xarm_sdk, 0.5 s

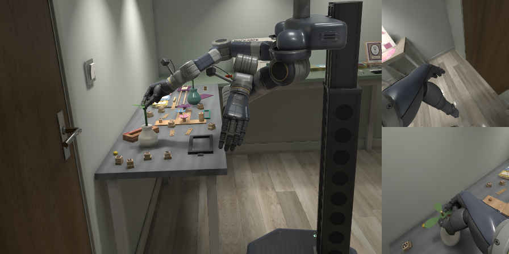R 658 -18 187, 52 50 -69, 70 -72 1, 7, tips 16 30 124, 16 61 126, 7 45 64, -10 42 57, -22 42 52. L 283 385 188, 30 -2 -96, 9 -99 5, 96, tips 15 12 123, 21 -106 124, 4 -106 125, -13 -107 122, -28 -104 102. Base. Camera 152 1458 589, 20 -93 -32, -98 -19 -6
right.set_servo_cartesian([657.5, -18.2, 187.5, 179.4, -46.7, 44.7])
right.set_gripper_position(65)
right.move_thumb(16.1, 30.4, 124.3)
right.move_index(15.7, 60.8, 125.7)
right.move_middle(6.7, 44.7, 64.2)
right.move_ring(-10.0, 42.0, 57.5)
right.move_little(-21.8, 41.6, 52.1)
left.set_servo_cartesian([283.0, 384.8, 188.2, 177.3, -17.0, 6.1])
left.set_gripper_position(850)
left.move_thumb(15.0, 12.0, 123.1)
left.move_index(21.1, -105.6, 124.2)
left.move_middle(4.0, -106.2, 125.3)
left.move_ring(-12.6, -106.9, 121.5)
left.move_little(-28.1, -104.4, 102.2)
base.move(0.0, 0.0, 0.0)

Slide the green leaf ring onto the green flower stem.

right.set_servo_cartesian([657.5, -18.1, 185.4, 179.4, -46.9, 44.7])
right.set_gripper_position(0)
right.move_thumb(14.9, 33.4, 124.3)
right.move_index(15.7, 59.8, 125.7)
right.move_middle(6.7, 44.7, 65.2)
right.move_ring(-10.5, 41.6, 58.1)
right.move_little(-21.4, 41.6, 52.0)
left.set_servo_cartesian([283.1, 384.7, 188.2, 177.3, -17.0, 6.1])
